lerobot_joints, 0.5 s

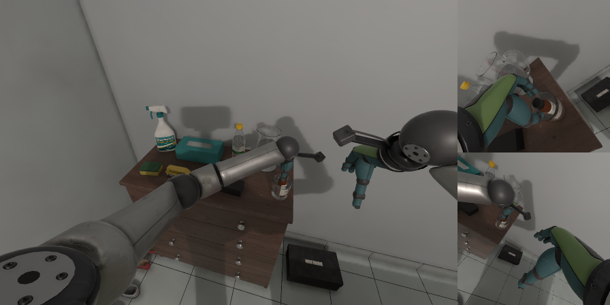R joints 76 20 -58 104 50 -97 49, 552 0 330, 0 0 -100, 95 32 0, 96, tips 15 -12 123, 21 106 124, 4 106 125, -13 107 122, -28 104 102. L joints 57 24 -51 72 24 -77 53, 716 202 128, 1 0 -100, -95 -32 -1, 43, tips 15 -18 125, 24 -75 126, 7 -76 126, -10 -40 61, -22 -40 55. Camera 121 50 666, 65 46 -60, 58 -82 0
{"right_j1.pos": 75.6, "right_j2.pos": 19.7, "right_j3.pos": -57.9, "right_j4.pos": 103.5, "right_j5.pos": 50.4, "right_j6.pos": -96.8, "right_j7.pos": 49.3, "right_grip.pos": 100, "right_thumb_x.pos": 14.9, "right_thumb_y.pos": -12.0, "right_thumb_z.pos": 123.1, "right_index_x.pos": 21.1, "right_index_y.pos": 105.6, "right_index_z.pos": 124.2, "right_middle_x.pos": 3.9, "right_middle_y.pos": 106.3, "right_middle_z.pos": 125.3, "right_ring_x.pos": -12.6, "right_ring_y.pos": 106.7, "right_ring_z.pos": 121.6, "right_little_x.pos": -28.2, "right_little_y.pos": 104.3, "right_little_z.pos": 102.2, "left_j1.pos": 57.3, "left_j2.pos": 23.9, "left_j3.pos": -51.3, "left_j4.pos": 71.6, "left_j5.pos": 24.4, "left_j6.pos": -77.1, "left_j7.pos": 53.2, "left_grip.pos": 44, "left_thumb_x.pos": 14.5, "left_thumb_y.pos": -17.8, "left_thumb_z.pos": 124.5, "left_index_x.pos": 24.0, "left_index_y.pos": -74.9, "left_index_z.pos": 125.7, "left_middle_x.pos": 6.9, "left_middle_y.pos": -75.8, "left_middle_z.pos": 125.7, "left_ring_x.pos": -9.9, "left_ring_y.pos": -40.2, "left_ring_z.pos": 61.0, "left_little_x.pos": -22.1, "left_little_y.pos": -39.9, "left_little_z.pos": 55.0}

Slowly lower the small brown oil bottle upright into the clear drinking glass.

{"right_j1.pos": 75.6, "right_j2.pos": 19.7, "right_j3.pos": -57.9, "right_j4.pos": 103.5, "right_j5.pos": 50.4, "right_j6.pos": -96.9, "right_j7.pos": 49.3, "right_grip.pos": 100, "right_thumb_x.pos": 14.9, "right_thumb_y.pos": -12.0, "right_thumb_z.pos": 123.1, "right_index_x.pos": 21.1, "right_index_y.pos": 105.6, "right_index_z.pos": 124.3, "right_middle_x.pos": 3.9, "right_middle_y.pos": 106.3, "right_middle_z.pos": 125.3, "right_ring_x.pos": -12.6, "right_ring_y.pos": 106.7, "right_ring_z.pos": 121.6, "right_little_x.pos": -28.2, "right_little_y.pos": 104.3, "right_little_z.pos": 102.2, "left_j1.pos": 58.6, "left_j2.pos": 24.1, "left_j3.pos": -50.5, "left_j4.pos": 72.8, "left_j5.pos": 25.2, "left_j6.pos": -79.5, "left_j7.pos": 52.5, "left_grip.pos": 44, "left_thumb_x.pos": 14.7, "left_thumb_y.pos": -17.8, "left_thumb_z.pos": 124.6, "left_index_x.pos": 24.0, "left_index_y.pos": -75.1, "left_index_z.pos": 125.7, "left_middle_x.pos": 5.9, "left_middle_y.pos": -75.2, "left_middle_z.pos": 125.7, "left_ring_x.pos": -9.9, "left_ring_y.pos": -39.3, "left_ring_z.pos": 65.3, "left_little_x.pos": -21.9, "left_little_y.pos": -39.8, "left_little_z.pos": 58.1}
